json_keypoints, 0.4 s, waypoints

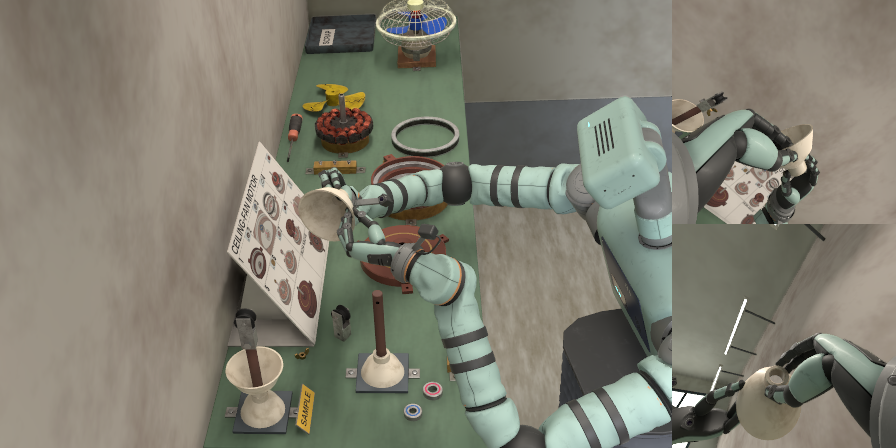R 628 -121 380, -2 97 24, 36 -22 91, 26, tips 13 20 104, 18 59 106, 4 59 106. L 611 -48 392, 18 -94 31, -97 -11 23, 0, tips 14 -35 104, 18 -44 106, 5 -45 105. Base. Camera 680 1096 1224, -3 -80 -60, -99 9 -8
{"right": {"points": [631.2, -237.1, 350.7, 619.8, -115.7, 358.7, 636.6, -125.6, 400.6], "thumb": [12.7, 20.0, 104.3], "index": [18.3, 59.1, 105.5], "middle": [3.8, 58.6, 105.6]}, "left": {"points": [589.7, 63.9, 355.1, 601.3, -49.3, 394.3, 620.6, -47.2, 389.7], "thumb": [13.6, -35.1, 104.1], "index": [17.7, -43.9, 105.6], "middle": [5.1, -44.8, 104.7]}, "base": [0.0, 0.0, 0.000]}

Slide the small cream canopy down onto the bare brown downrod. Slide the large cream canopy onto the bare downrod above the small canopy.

{"right": {"points": [631.2, -236.9, 350.9, 617.0, -113.9, 352.0, 639.2, -127.0, 407.4], "thumb": [12.5, 10.3, 104.4], "index": [18.3, 67.5, 105.5], "middle": [3.8, 67.4, 105.6]}, "left": {"thumb": [17.0, -66.1, 85.8], "index": [15.7, -22.4, 93.8], "middle": [4.4, -35.4, 99.8]}}
